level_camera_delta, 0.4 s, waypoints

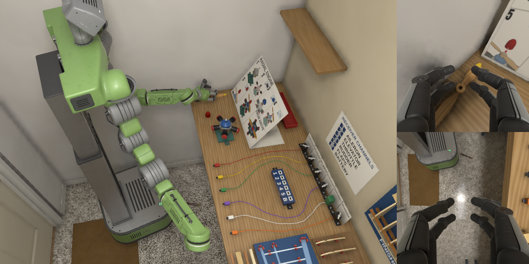R -23 1317 394, -6 97 25, 97 0 24, 30, tips 18 -23 146, 18 23 147, -18 23 147, -18 -23 147. L 66 1324 1258, 54 54 64, 76 0 -65, 30, tips 18 23 146, 18 -23 146, -18 -23 146, -18 23 146. Base. Camera 2195, -1 81 59, 100 1 0

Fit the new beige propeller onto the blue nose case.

R500500500500500500501t500499500i500501500m500500500r500500500 L498524505500498500501t500500500r500500500
